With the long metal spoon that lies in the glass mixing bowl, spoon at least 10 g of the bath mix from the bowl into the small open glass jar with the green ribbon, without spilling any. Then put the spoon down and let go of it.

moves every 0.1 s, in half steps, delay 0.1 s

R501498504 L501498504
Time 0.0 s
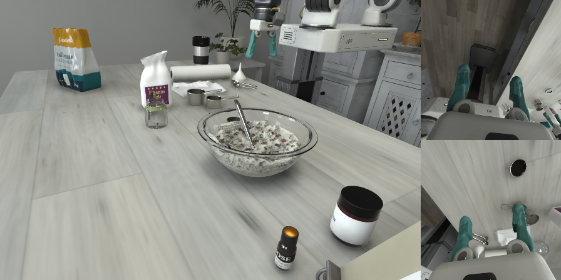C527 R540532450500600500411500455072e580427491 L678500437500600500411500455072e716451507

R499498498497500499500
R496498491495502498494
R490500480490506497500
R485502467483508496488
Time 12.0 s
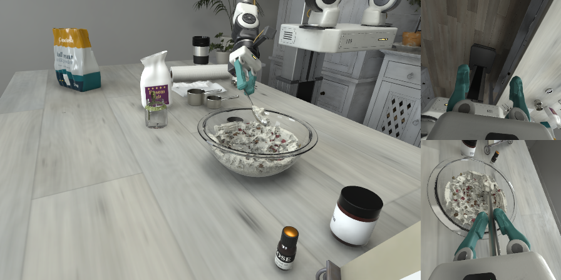C527 R522541394496557418429441462010e537470502 L678500437500600500411500455072e717451507

R499496503507510469500
R501498502508512467500
R501496502509512464500
R499496503509512464500
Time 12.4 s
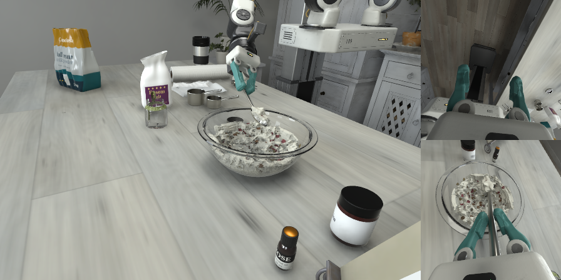C527 R522541394503562422415461466010e539466498 L678500437500600500411500455072e717451507

R500498504509512464500
R501498504509512464500
R501496502509510468500
R499496503507508474500
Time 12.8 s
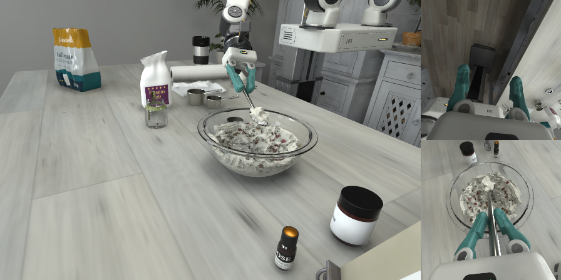C527 R522541394513565425405487472010e541464493 L678500437500600500411500455072e717451507

R499498503503506481500
R501498504502504488500
R501498504
R501496504499502498500
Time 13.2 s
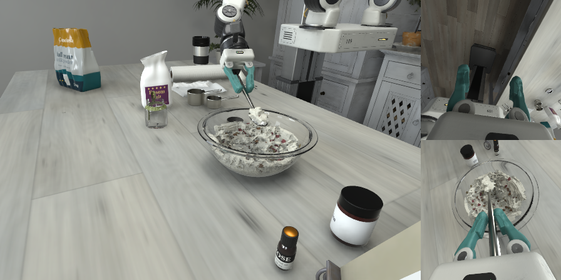C527 R521541394518566427403499475010e541464491 L678500437500600500411500455072e717451507

hold
hold
hold
hold
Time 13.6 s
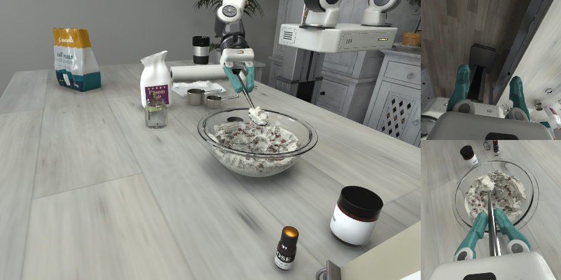C527 R521541394518565426403500476010e541464491 L678500437500600500411500455072e717451507

hold
R498496512500502500500
R494494522500506500500
R487488538500510500500
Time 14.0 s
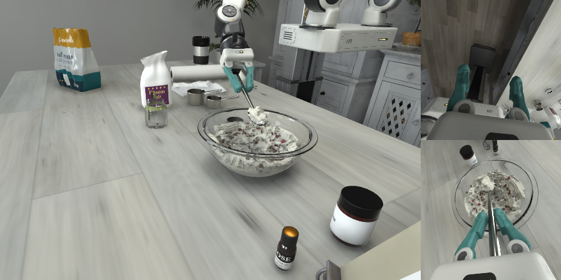C527 R521541395517565426403500477010e541464491 L678500437500600500411500455072e717451507

R480484553500516500500
R476484570500520500500
R473484578500524500500
R471484578499526498500
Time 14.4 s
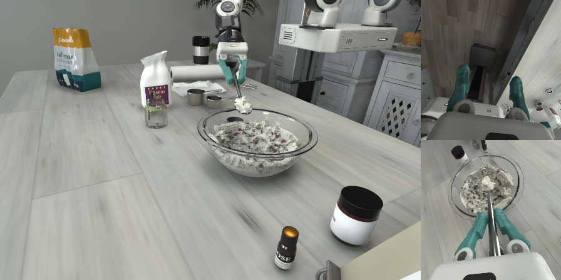C527 R517539406508566425401500489010e541459500 L678500437500600500411500455072e717451507

R471486577499528498500
R469490573500532500500
R469494568500532500500
R471496561500530500500e516478530
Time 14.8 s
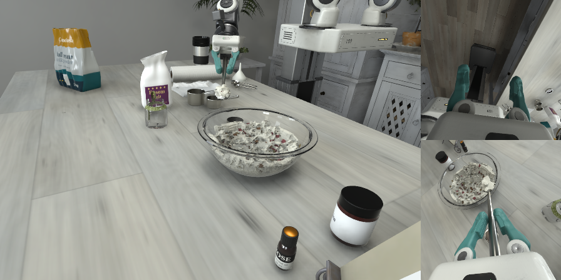C527 R510537421492566425401500511010e542454514 L678500437500600500411500455072e717451507

R473498552500528500500e519470505
R476498546502528499500e519468494
R476500547502530499500e521468487
R472500548502532499500e527462465
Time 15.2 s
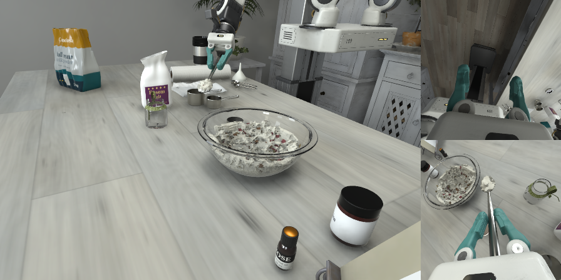C527 R504537432477566429405501531010e546449518 L678500437500600500411500455072e717451507

R468500549502534499500
R466498548502536499500
R463500547503536501500e526474446
R463502543503532501500e521482451
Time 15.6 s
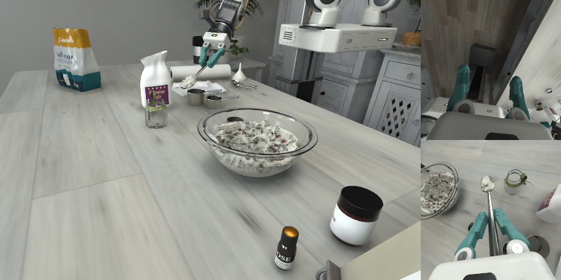C527 R497537442461567437415501553010e552442510 L678500437500600500411500455072e717451507

R467502537502528499500e517490456
R473502530501524497500e513496462
R480502521501518497500e507498469
R488502513502512499500
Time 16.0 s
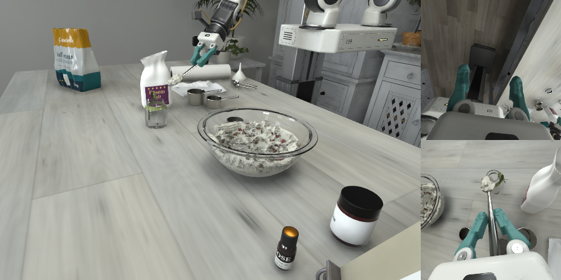C527 R491538449451569447427500568010e555439502 L678500437500600500411500455072e716451507

R495500509
R498498505500502500500
R500498504500502500500
hold
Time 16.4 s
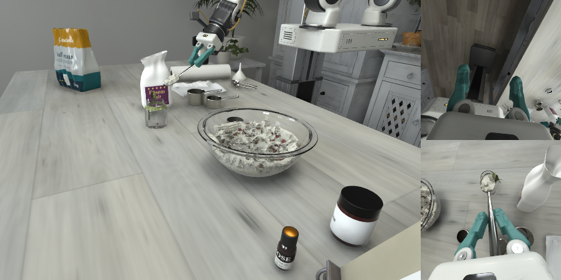C527 R489539450449569449430500571010e556439499 L678500437500600500411500455072e717451507

hold
R503496501
hold
hold
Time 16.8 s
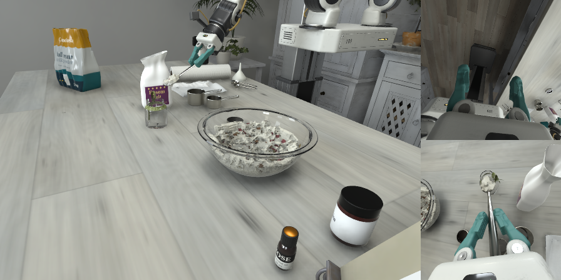C527 R490539450448569450430500572010e556439499 L678500437500600500411500455072e717451507

hold
hold
hold
hold
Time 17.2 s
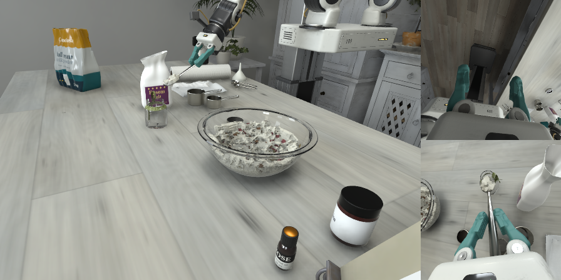C527 R490539450448569450430500572010e556439499 L678500437500600500411500455072e717451507

hold
hold
hold
hold
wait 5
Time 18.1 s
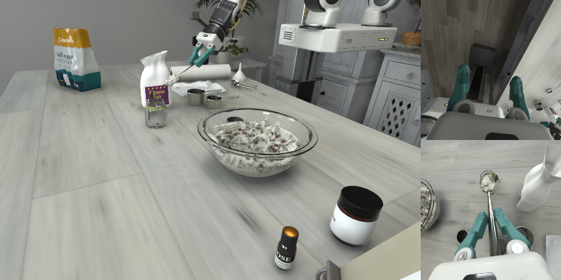C527 R490539450448569450430500572010e556439499 L678500437500600500411500455072e717451507

hold
hold
hold
hold
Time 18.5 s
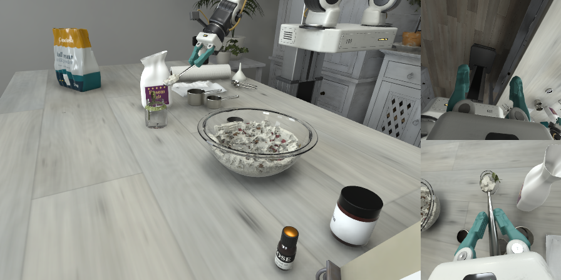C527 R490539450448569450430500572010e556439499 L678500437500600500411500455072e717451507

hold
hold
hold
hold
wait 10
